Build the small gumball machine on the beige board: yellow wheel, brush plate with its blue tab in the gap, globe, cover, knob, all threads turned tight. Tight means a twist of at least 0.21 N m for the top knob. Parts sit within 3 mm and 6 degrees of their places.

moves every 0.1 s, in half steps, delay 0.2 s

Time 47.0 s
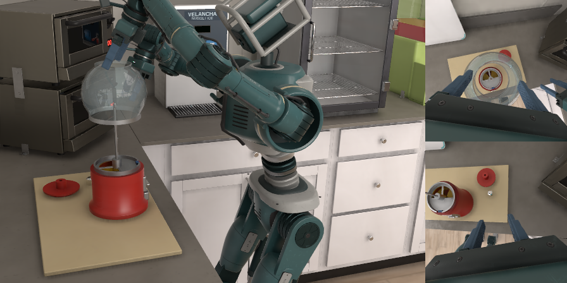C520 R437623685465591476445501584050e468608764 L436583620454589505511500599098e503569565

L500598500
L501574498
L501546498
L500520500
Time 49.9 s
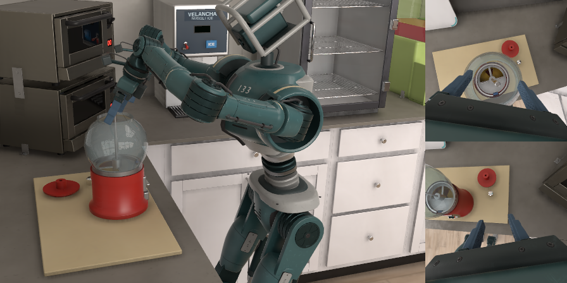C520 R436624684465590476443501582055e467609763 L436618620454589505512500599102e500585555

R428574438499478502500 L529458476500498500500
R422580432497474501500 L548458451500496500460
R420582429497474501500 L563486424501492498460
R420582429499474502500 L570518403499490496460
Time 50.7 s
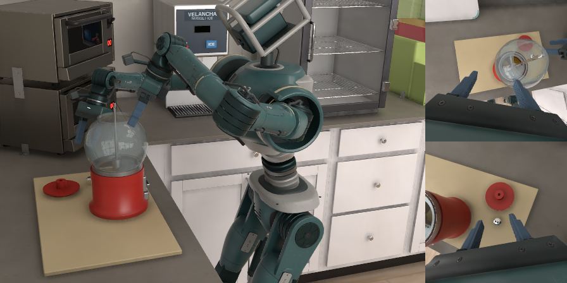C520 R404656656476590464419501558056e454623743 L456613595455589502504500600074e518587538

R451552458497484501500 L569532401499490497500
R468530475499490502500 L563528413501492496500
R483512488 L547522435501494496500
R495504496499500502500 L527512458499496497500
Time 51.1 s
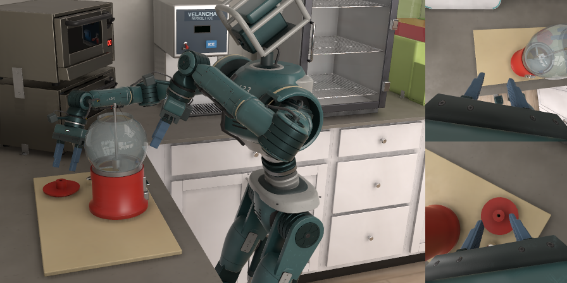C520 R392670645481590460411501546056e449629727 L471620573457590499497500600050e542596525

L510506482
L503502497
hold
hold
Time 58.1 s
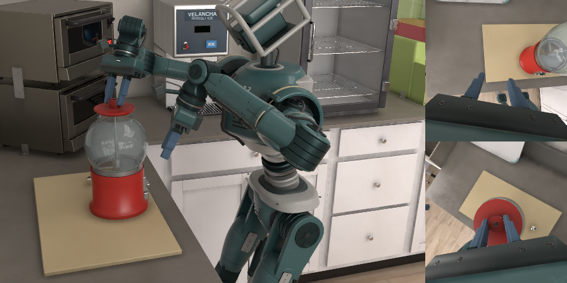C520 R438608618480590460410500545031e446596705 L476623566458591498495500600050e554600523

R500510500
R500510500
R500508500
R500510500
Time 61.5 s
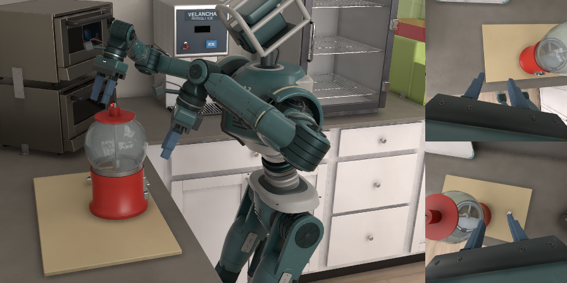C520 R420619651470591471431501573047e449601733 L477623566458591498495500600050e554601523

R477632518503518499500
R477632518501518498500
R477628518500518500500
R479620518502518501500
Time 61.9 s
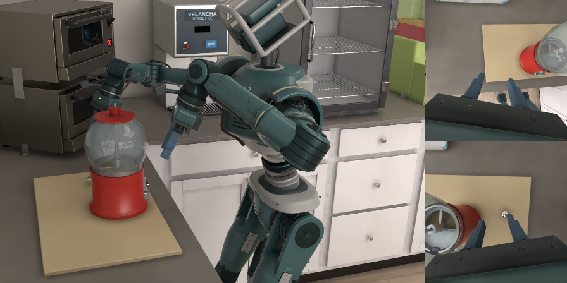C520 R415648655467591476442501581047e451614740 L477623566458591498495500600050e554601523

R482594515502514501500
R489562509500508500500
R494532504
R499512502500502500500
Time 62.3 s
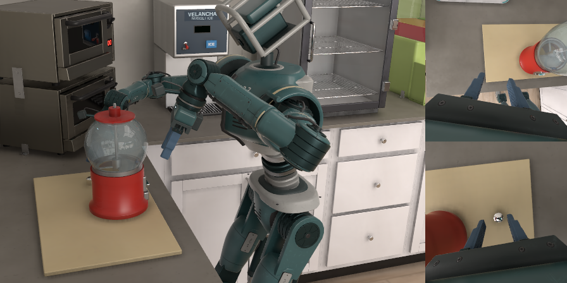C520 R411672659464591480452500588047e453625742 L476623566458591498495500600050e554601523

R500502500
hold
hold
R499506497500492500500
R495514496500484500500
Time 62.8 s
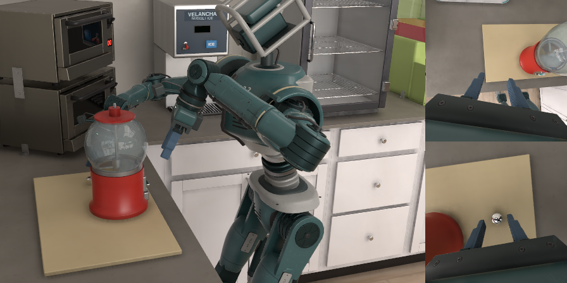C520 R411675659464591481453500588047e454627742 L476623566458591498495500600050e554601523

R493530496500480500500
R493540496500478500500
R497538497500484500500
R498528499
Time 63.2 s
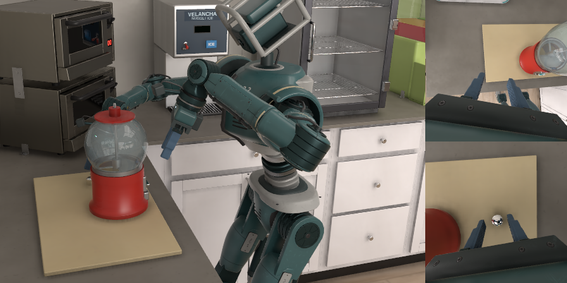C520 R410678658466591477444500583047e454628742 L477623566458591498495500600050e554601523

R500516500
hold
hold
R500500500500500500460
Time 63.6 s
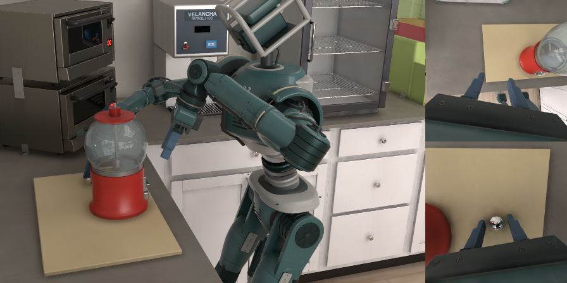C520 R409684658468591475439500579047e455630742 L476623566458591498495500600050e554601523

R500500500500500500460
R500500500500500500460
R500500500500500500462
hold
hold
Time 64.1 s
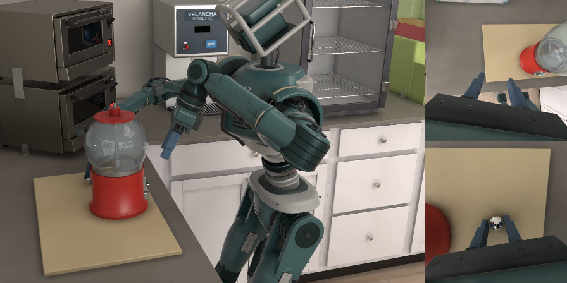C520 R409684658468591475439500579029e455630742 L476623566458591498495500600050e554601523

hold
hold
R500484500
R500462500
R501430498
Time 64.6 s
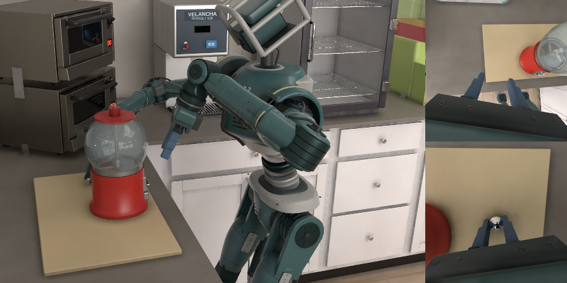C520 R409684658468591475439500579027e455630742 L476623566458591498495500600050e554601523

R501406498
R504392495
R508388490501498498500
R513386481500494500500
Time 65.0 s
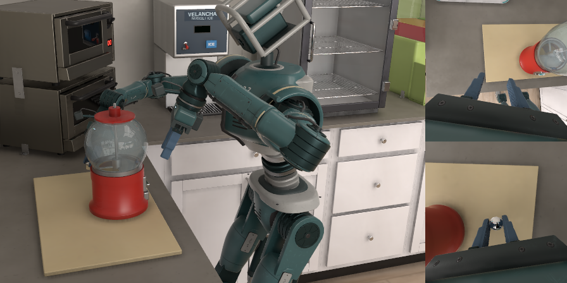C520 R410664658468591475439500579027e453623742 L476623566458591498495500600050e554601523

R517386474500492500500
R524388466500490500500e482444465
R528388459500490500500
R529388457500490500500
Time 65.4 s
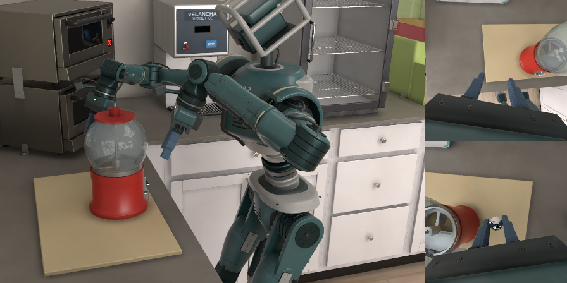C520 R413643653469591473435500576027e451616738 L476623566458591498495500600050e554601523

R530388455499488497500
R532390454498488499500
R535396453500488500500
R545412446500488500500
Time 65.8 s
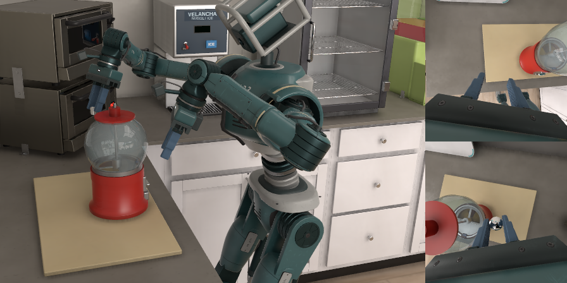C520 R419618644472591471429501570027e447603728 L476623566458591498495500600050e554600523

R557436437500488500500
R564468433500488500500
R566492435500490500500
R552504452500494500500
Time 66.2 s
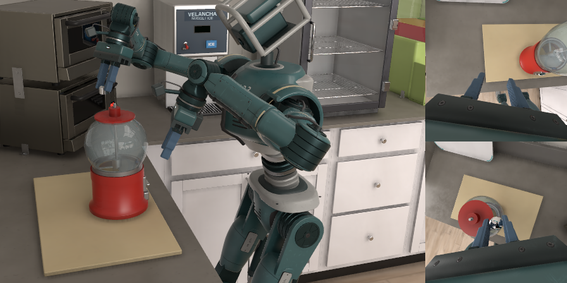C520 R430601631475591469423500564027e447591714 L476623566458591498495500600050e554600523

R535506470498496499500
R518504485
hold
hold
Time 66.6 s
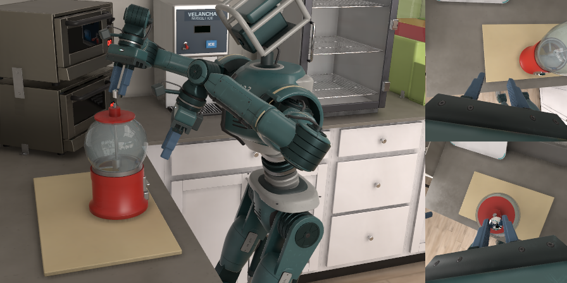C520 R440602622476591467420501560027e448589706 L476623566458591498495500600050e554600523

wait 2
R498500499
R497502495
R496504492
R494506492
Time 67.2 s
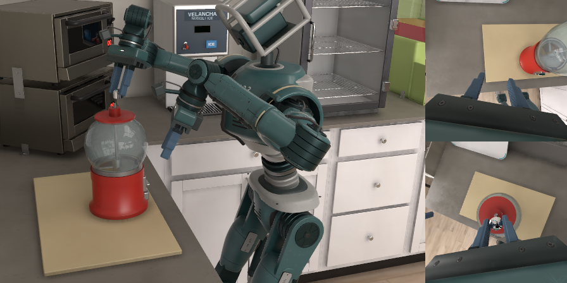C520 R440602622476591467420501560027e448589705 L476623566458591498495500600050e554600523

R494506492
R494506492
R494506492
R494506492
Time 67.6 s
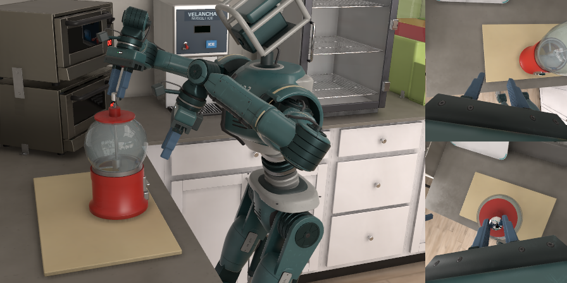C520 R439603620476591467420501560027e448590704 L476623566458591498495500600050e554600523

R496506494
R499508497
R500510500
R500510500
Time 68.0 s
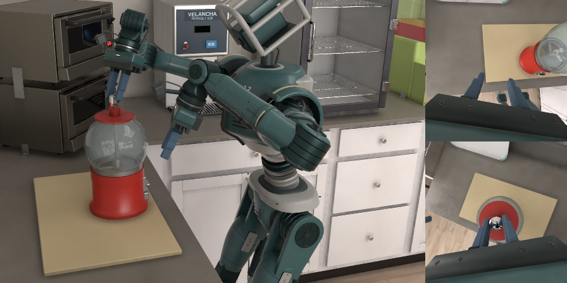C520 R438604618476591467420501560027e448590703 L476623566458591498495500600050e554600523

R500510500
R500510500
R500508500
R500500500
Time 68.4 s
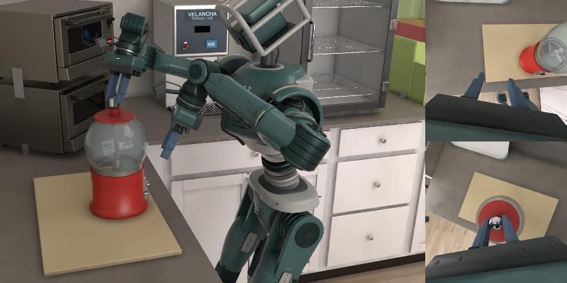C520 R438607618476591467420501560027e447591703 L476623566458591498495500600050e554600523

hold
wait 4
R500500500500500500519
hold
hold
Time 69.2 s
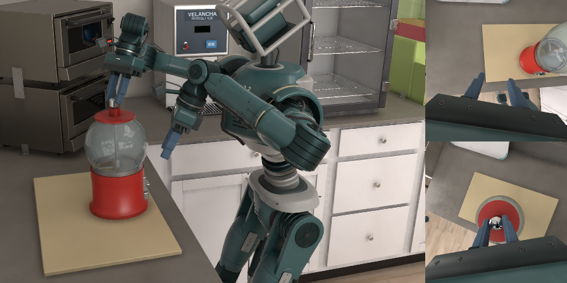C520 R438607618476591467420501560027e447592703 L476623566458591498495500600050e554600523

hold
hold
R500500500502486501500
R501500498504464499500
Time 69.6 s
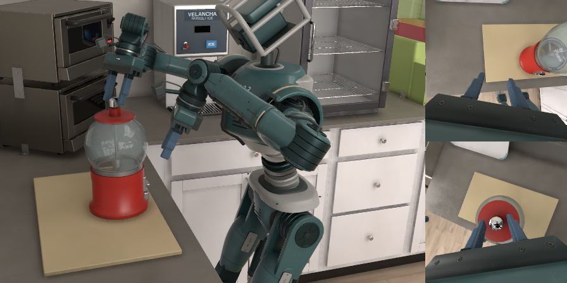C520 R438607618476591467420501560046e447592703 L476623566458591498495500600050e554600523

R501502498508438496500
R502502501512414496500
R504502501513400498500e503498480
R506502500513396500500e508476475
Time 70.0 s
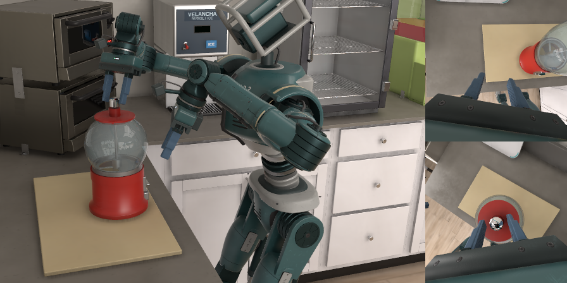C520 R438607618486593465407500537046e447593703 L477623566458591498495500600050e554600523

R506502502511396504500e513462473
R504500501510396508500e518454466
R501500503509396509500e523450463
R501500503509396511500e528448461
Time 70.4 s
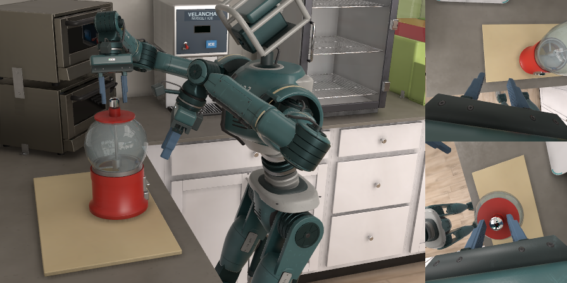C520 R439607618511596474407501462046e448589698 L476623566458591498495500600050e554600523

R499500502506396513500e529456463
R499500502504396514500e525464468
R499500502501396515500e522470478
R499500502499396516500e516476489
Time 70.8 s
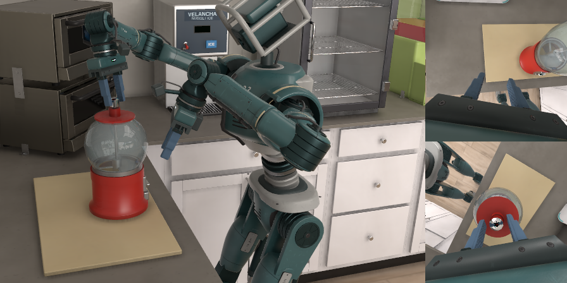C520 R439607619517598493461500408046e454579690 L477623566458591498495500600050e554600523

R497500501497396516500
R498502499493396515500
R498502499492408510500
R497500501496430507500
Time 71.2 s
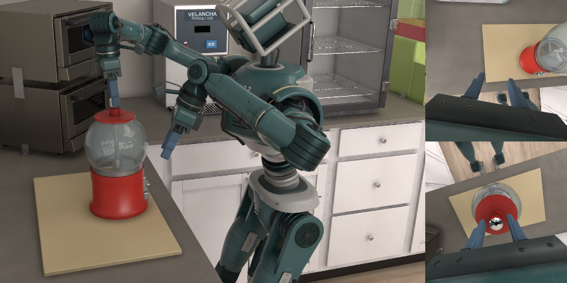C520 R439607619507600503537500407046e457574687 L477623566458591498495500600050e554600523

R500500500496458505500
hold
R500500500
R498500499500500500500
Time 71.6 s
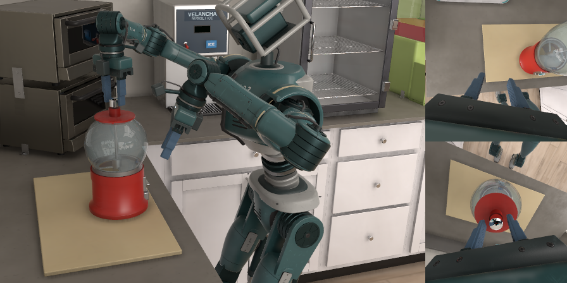C520 R439608619501600501580500440046e456575689 L476623566458591498495500600050e554600523

hold
hold
R500500500500504500460
R500500500500524500460
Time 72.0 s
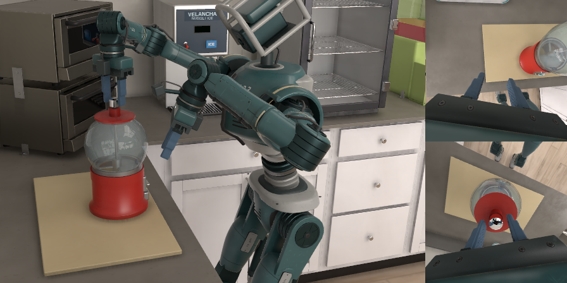C520 R439608619500600500581500441046e456576689 L476623566458591498495500600050e554600523

R498498499502548501460e507488498
R498498499502576501466
R500498500500600500500
R500498500500610500500
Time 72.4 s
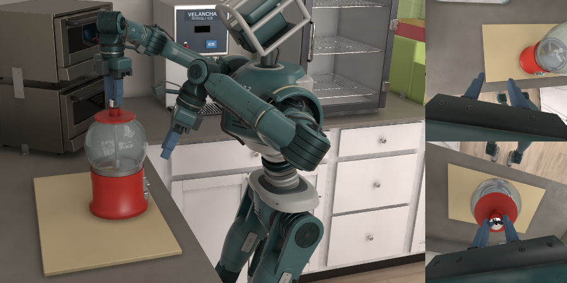C520 R438608619500600501568500427027e456574689 L476623566458591498495500600050e554600523

R500498500500610500500e509482503
R501498498500610500500
R501498498500606500500
R501498498500580500500
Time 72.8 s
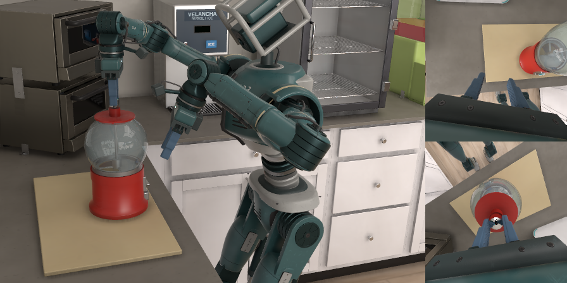C520 R438608619500600501497501400027e458572689 L476623566458591498495500600050e554600523

R501498498500552500500
R501498498500540500500
R499498497500536500500
R499498497500536500500
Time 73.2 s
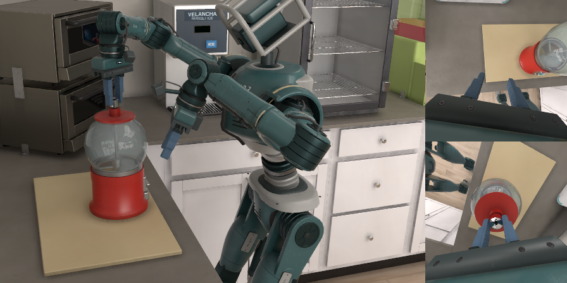C520 R438608620500600501440501420027e459569690 L476623566458591498495500600050e554600523

R499498497500542500500e509488499
R499498497500568500500
R499498497500594500500
R499498496500608500500
